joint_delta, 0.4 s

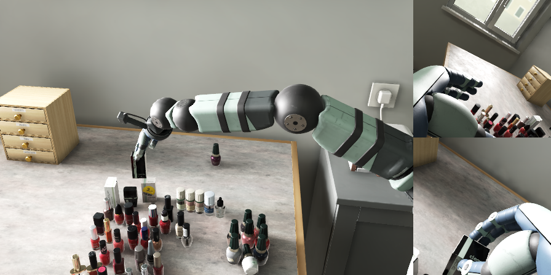R joints 121 0 -14 52 20 -37 69, 716 -372 150, 42 11 -90, 15 -99 -5, 23, tips 13 21 104, 20 56 105, 5 56 105, -8 35 49. L joints 132 58 38 123 -12 16 9, 535 96 229, 21 -97 -15, -97 -22 4, 81, tips 13 10 103, 18 -89 104, 3 -89 105, -11 -90 102. Torso joints 564. Camera 401 441 665, 15 -86 -48, -99 -17 0

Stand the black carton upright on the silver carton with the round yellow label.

R561522540615505584451485t501507499i499496499m500496499r500501499 L499499500499499500500500
